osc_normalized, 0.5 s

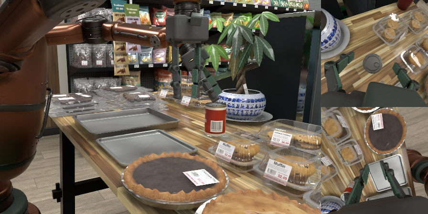R 511 -457 202, 0 -4 -100, -100 9 0, 40. L 753 -296 140, 40 -40 -82, -71 -71 0, 130. Camera 79 -1080 319, 48 85 -21, 87 -49 1

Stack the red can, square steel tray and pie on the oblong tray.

[0.000, 0.005, 0.002, 0.000, 0.000, 0.000, 0.42, 0.004, 0.009, -0.284, 0.003, 0.002, 0.001, -0.42]
